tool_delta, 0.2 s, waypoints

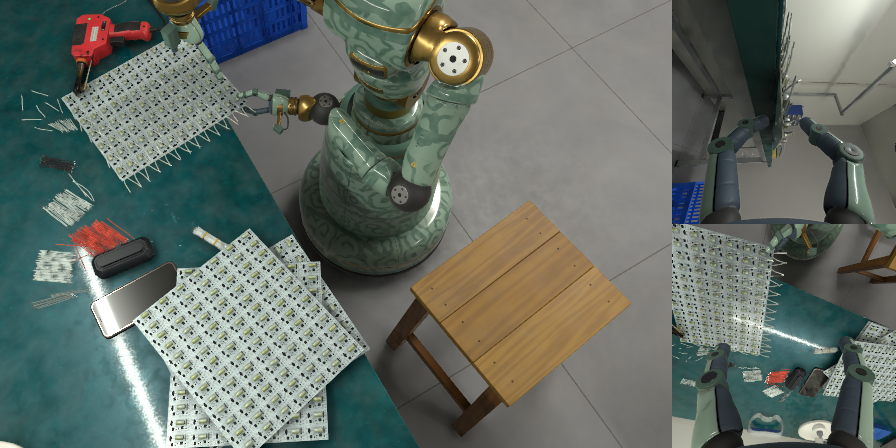R -225 751 646, 0 100 0, 81 0 -58, 83, tips 0 -50 96, 0 49 97. L -191 985 742, -99 -10 3, 10 -99 0, 24, tips 0 18 96, 0 -17 96. Camera 1738, 0 91 43, 100 0 0

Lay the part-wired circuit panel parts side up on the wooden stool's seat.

R500500500500500500500 L500498521500500500491t500496500i500504501
